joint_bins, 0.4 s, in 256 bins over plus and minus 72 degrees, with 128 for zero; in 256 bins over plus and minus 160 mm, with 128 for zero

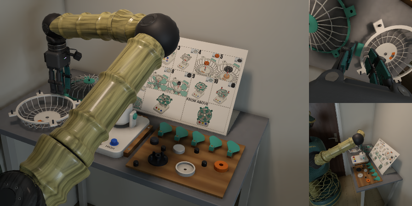R joints 121 21 67 97 -62 -77 -20, 723 41 900, 0 0 -100, -100 6 0, 40. Torso joints 430. Camera -397 -619 1543, 84 22 -49, 28 -96 4

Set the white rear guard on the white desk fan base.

126 128 127 129 126 130 129 91 128
